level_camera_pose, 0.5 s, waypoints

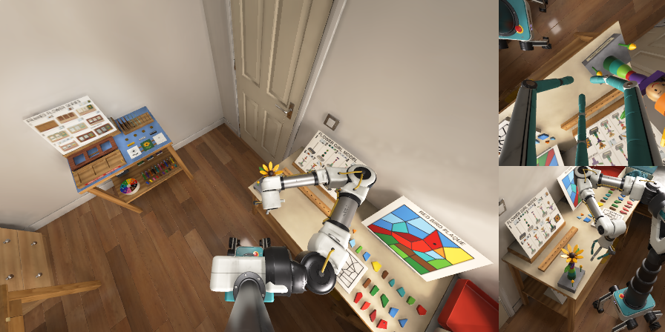R 132 972 301, 14 95 27, 41 -30 86, 39, tips 0 -26 199, 23 13 200, -22 13 199. Base. Camera 1153, 0 87 49, 100 0 0
R533743325514595527541470586039t500500500i500500500m500500500 B500500500

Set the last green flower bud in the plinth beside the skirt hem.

R532738316515595526541470586039m501500500
